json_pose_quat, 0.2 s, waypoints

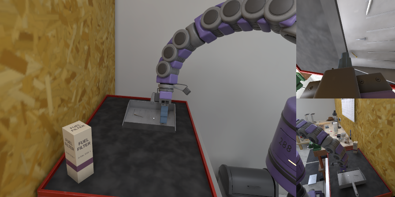R 533 -256 30, 6 33 -94, -21 -92 -34, 0. Camera 703 461 427, -13 -92 -38, -99 11 6
{"arm": {"position": [0.533, -0.256, 0.030], "rotation": [0.170, -0.979, 0.109, -0.011], "gripper": 0.000}}

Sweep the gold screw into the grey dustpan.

{"arm": {"position": [0.532, -0.257, 0.026], "rotation": [0.191, -0.976, 0.099, -0.016]}}
